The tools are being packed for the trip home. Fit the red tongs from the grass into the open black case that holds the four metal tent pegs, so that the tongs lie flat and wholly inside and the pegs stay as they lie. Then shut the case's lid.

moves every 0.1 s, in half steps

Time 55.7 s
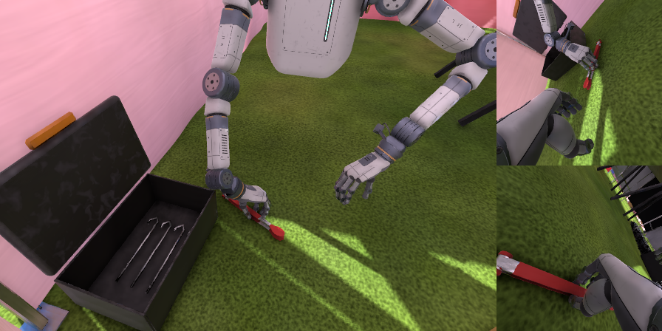C542 R505686397511598484585500553019t515527624i521553626m504570625r488565621l472556609e480590433 L576651385502597474600500509057t515490624i521417625m504417626r488417622l472415609e644564425

Rt501507499i500497499m500498500r500499500l500502500
Rt501513497i499495497m500496499r500499500l500503500
Rt501516496i499494497m500496499
Rr500498499
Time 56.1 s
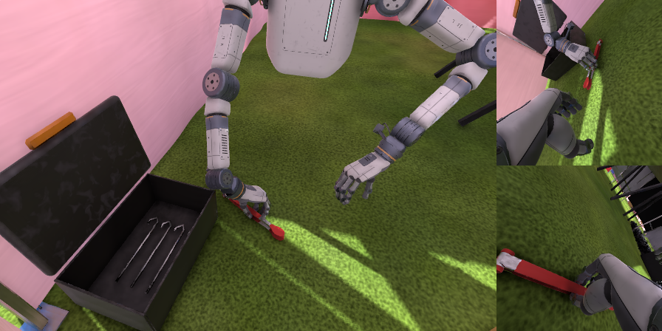C542 R505686398511598484585500553012t515532624i521552625m504567624r488565622l472558609e480590433 L576651385502597474600500509057t515490624i521417625m504417626r488417622l472415609e644564425

Ri500493498m500498500r500497499l500499500
R503500498500504500500i500493497
R504500495501512502500
R507500492501520502500i499494498
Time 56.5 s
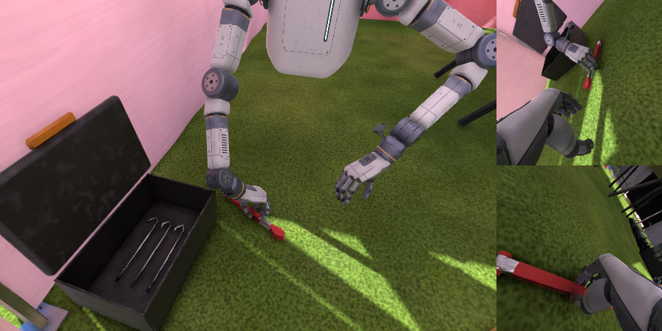C542 R505686397509598485587500549011t515532624i521552625m504565624r487566622l472557609e480590433 L576651385502597474600500509057t515490624i521417625m504417626r488417622l472415609e644564425

R509500488501528502500
R511498484501534502500
R515498479500536500500
R515498477500536500500
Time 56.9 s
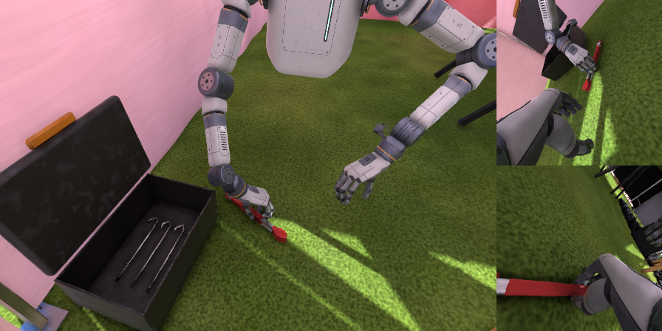C542 R508686396505599486596499528012t512531624i521551625m504565624r488570623l473558609e476592438 L576651385502597474600500509057t515490624i521417625m504417626r488417622l472415609e644564425

R510498480503538500500t505513497r500492497e487500512
R509498478500538500500t506514496i499496498r500494498
R508498477500538500500
R507496475501538502500t508515496r499494498l498501500
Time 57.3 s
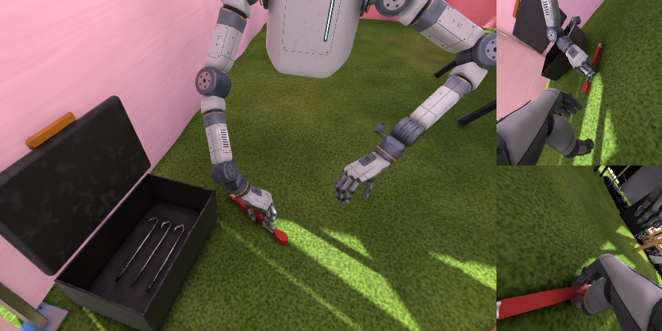C542 R510686394501599488600499505014t511529624i521551625m504565624r489575623l474558609e474592441 L576651385502597474600500509057t515490624i521417625m504417626r488417622l472415609e644564425

R505496474501536502500
R504496475498530501500t510516496i500497499r498494498l499500500
R501494474497524500500t511517496m500501501r498494498
R499494476494518499500i500498499m500502501r497495498
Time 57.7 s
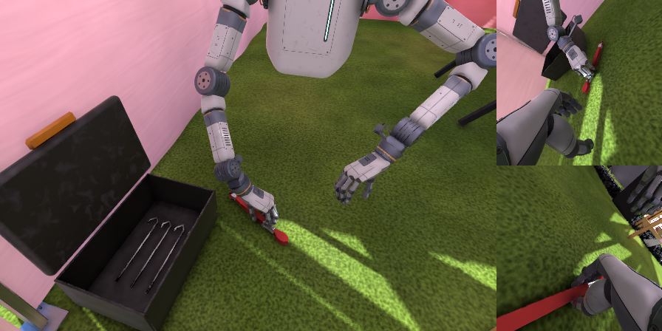C542 R511686394499600491600501491016t511527625i521551625m505564623r490581623l472558609e473593443 L576651385502597474600500509057t515490624i521417625m504417626r488417622l472415609e644564425

Rt512518495r496497498
R499494478r496498498
R499494478494508499500r496499499
R500494480m499502502r496499499
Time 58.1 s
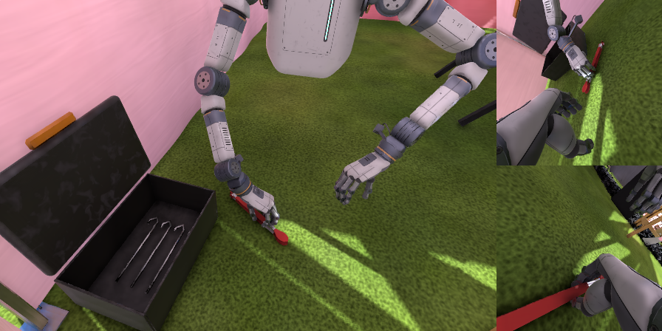C542 R511686393498600490599501490016t512528624i522553625m505565623r489586622l472558609e473593443 L576651385502597474600500509057t515490624i521417625m504417626r488417622l472415609e644564425

R503494483494504499500
R503494488494498499500
R507494492494488499500i499497499r498495500
R510496500496480498500t509516496i499496499r499493499
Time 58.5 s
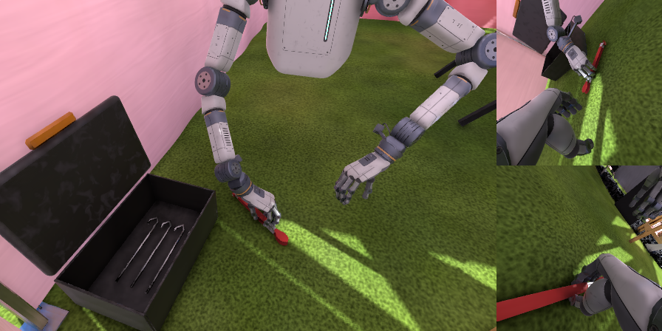C542 R512686394499599489600500498015t517530624i522555626m504566625r487586622l472558609e473593442 L576651385502597474600500509057t515490624i521417625m504417626r488417622l472415609e644564425

R512496506497476500500t507515496r500491499
R512498513497474500500t504513497i499493498r500491499
R512498516498472501500t501510497i499491497m500497499r500493499
R511500519500470500500t499509497i499488496r500493499l501502501
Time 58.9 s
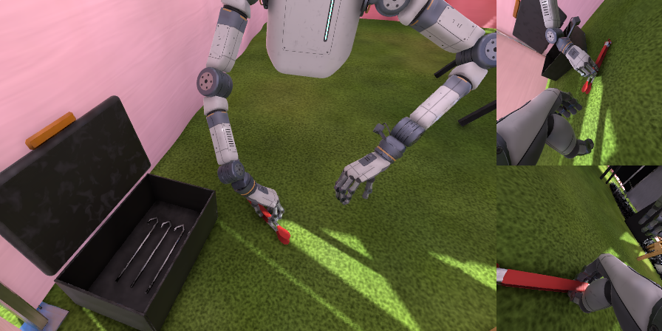C542 R514685396502599487598500519010t521536623i522557627m504566625r487577620l471555608e475592440 L576651385502597474600500509057t515490624i521417625m504417626r488417622l472415609e644564425

R513502521502470499500
R510502520503474500500t497508498i498487496r500494500l503503501
R509500516501478502500
R506500511501484502500r501494500l504504501
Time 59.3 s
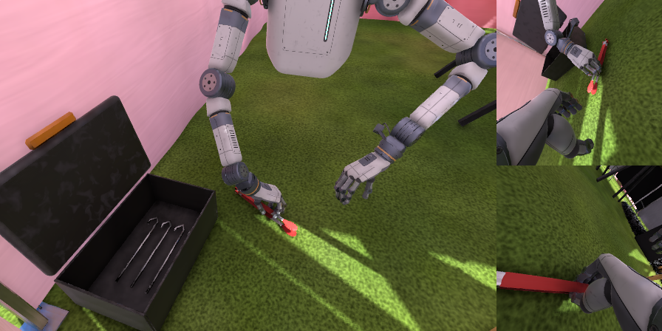C542 R516685400505599488593500536010t517534624i521554626m504564624r487574621l470553608e477592439 L576651385502597474600500509057t515490624i521417625m504417626r488417622l472415609e644564425

hold
Rt500510497r501494499l505504501
hold
hold
R500496500
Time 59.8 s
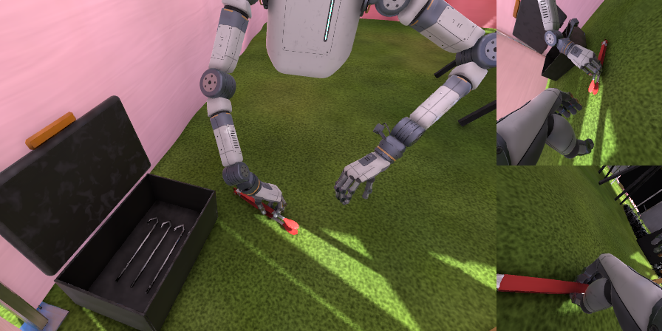C542 R517685400505599488593500537010t516534624i521554626m504564624r488572621l471553608e478592438 L576651385502597474600500509057t515490624i521417625m504417626r488417622l472415609e644564425

R501488502
R500474500e470490503
R498464501
R498452501
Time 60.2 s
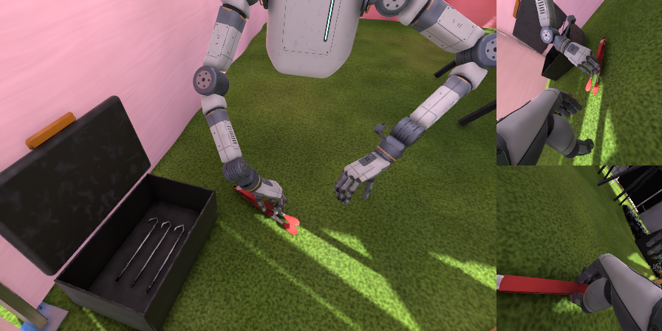C542 R517680400505599488593500537010t516534624i521554626m504564624r488572621l471553608e472591439 L576651385502597474600500509057t515490624i521417625m504417626r488417622l472415609e644564425

R500442500
R499436498t500510497i500489496r500494499l505505501
R500438500t500511497m500498500l504502501
R500450500
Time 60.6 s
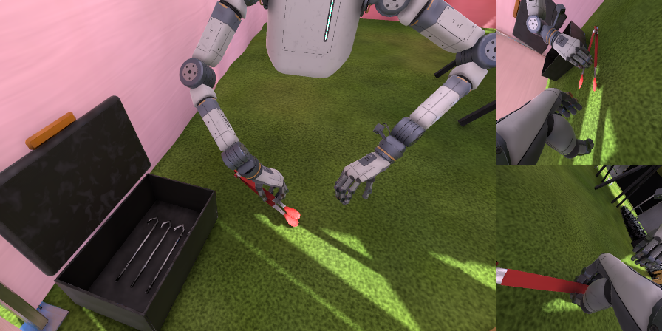C542 R516667400504599489593500537007t515535624i522550625m504564624r488569620l475556609e462586442 L576651385502597474600500509057t515490624i521417625m504417626r488417622l472415609e644564425

R502468499i499494498r500497499l500498500
R500484500t502510497i499494498m500499500r500501501l497498500
Rm500499500
hold
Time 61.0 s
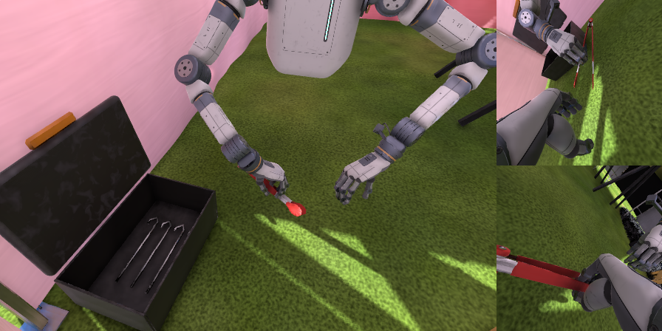C542 R516663400504599489593500537001t514539623i522548625m504562624r488568621l473554609e460585442 L576651385502597474600500509057t515490624i521417625m504417626r488417622l472415609e644564425

Rt502510496i499493497m500498499l499499500
Rr500499500
Rt502510497m500499500
R502500499500502500500
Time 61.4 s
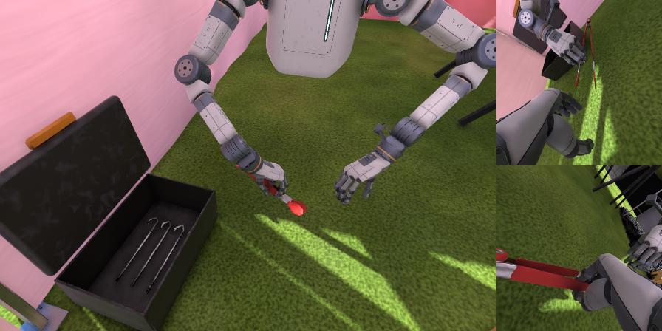C542 R516663400504599489593500537000t514540623i522548625m504560624r488567621l472553609e460585442 L576651385502597474600500509057t515490624i521417625m504417626r488417622l472415609e644564425

R502500496500506500500t503509497i498493497
R501498494500514500500i498492497
R501498494500524500500t503510497m500499500
R501498492500530500500l500499500
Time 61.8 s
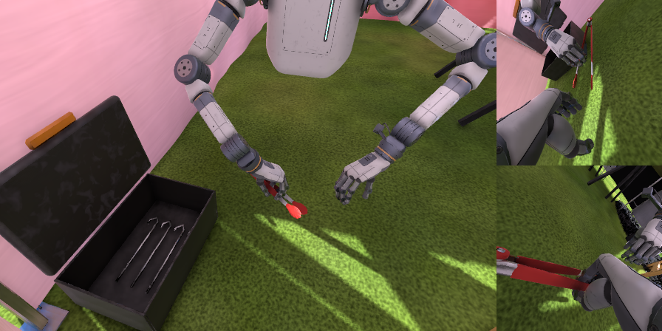C542 R517663399503599488596500528000t514540623i521549625m504560624r488567621l472553609e459585443 L576651385502597474600500509057t515490624i521417625m504417626r488417622l472415609e644564425

R502500489500534500500
R503498488500536500500t503511496m500499500e489498513
R503500490500538500500l500499500
R502498489500536500500
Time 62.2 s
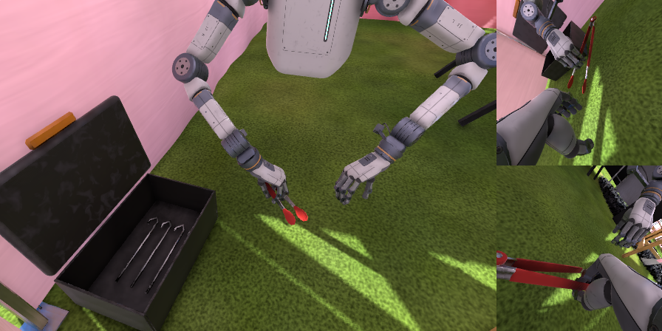C542 R517663397500599488600500501000t513540623i521548625m504559624r488567621l472552609e457585447 L576651385502597474600500509057t515490624i521417625m504417626r488417622l472415609e644564425

R502498489500536500500
R503498488500538500500
R503500490500538500500
R503500490499538498500
